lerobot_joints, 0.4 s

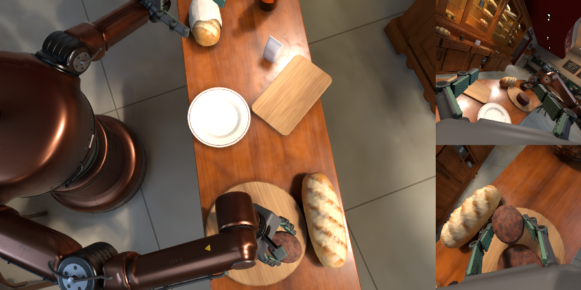R joints 116 25 -56 41 -122 85 43, 904 17 114, 57 -5 -82, -9 -100 0, 76. L joints 23 63 70 127 -93 83 26, 502 426 305, 97 -24 -7, -21 -93 31, 138. Torso joints 145. Camera 729 3 999, -10 21 -97, 91 42 0
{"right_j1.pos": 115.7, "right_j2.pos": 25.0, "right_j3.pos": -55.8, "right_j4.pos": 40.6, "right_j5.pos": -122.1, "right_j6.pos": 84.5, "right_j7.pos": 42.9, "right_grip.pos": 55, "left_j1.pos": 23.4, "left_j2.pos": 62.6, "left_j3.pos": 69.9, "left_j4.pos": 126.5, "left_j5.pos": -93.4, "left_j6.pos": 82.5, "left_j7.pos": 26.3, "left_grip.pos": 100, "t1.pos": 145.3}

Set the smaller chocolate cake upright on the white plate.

{"right_j1.pos": 115.7, "right_j2.pos": 27.7, "right_j3.pos": -54.4, "right_j4.pos": 57.3, "right_j5.pos": -117.4, "right_j6.pos": 88.2, "right_j7.pos": 43.5, "right_grip.pos": 54, "left_j1.pos": 23.4, "left_j2.pos": 62.6, "left_j3.pos": 70.0, "left_j4.pos": 126.5, "left_j5.pos": -93.3, "left_j6.pos": 82.5, "left_j7.pos": 26.3, "left_grip.pos": 100, "t1.pos": 145.3}
